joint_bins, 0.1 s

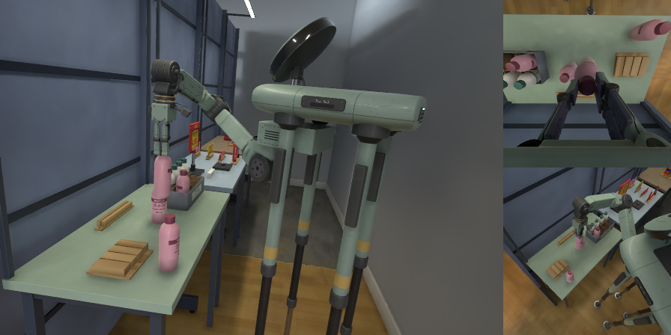R joints 14 117 -60 108 -54 106 -101, 469 287 303, 0 1 -100, -46 89 0, 28. Torso joints 607. Base. Camera -289 957 517, 51 -83 -25, -84 -54 9

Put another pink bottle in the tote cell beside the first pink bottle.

139 125 136 131 130 134 123 49 128 128 128 128
